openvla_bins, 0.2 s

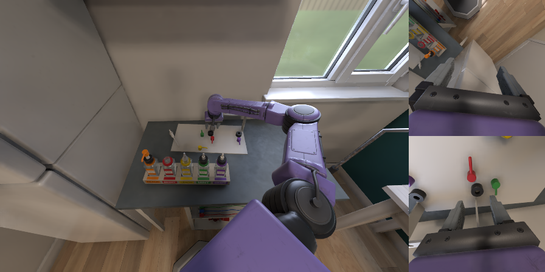R 46 -60 822, -3 43 90, -100 4 -6, 55. L -399 68 109, 0 69 72, -79 44 -43, 94. Base. Head -38 46. Camera 659, 0 -69 -72

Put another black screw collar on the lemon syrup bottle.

126 131 150 132 126 124 150 128 128 128 128 128 128 255 128 128 128 128 128
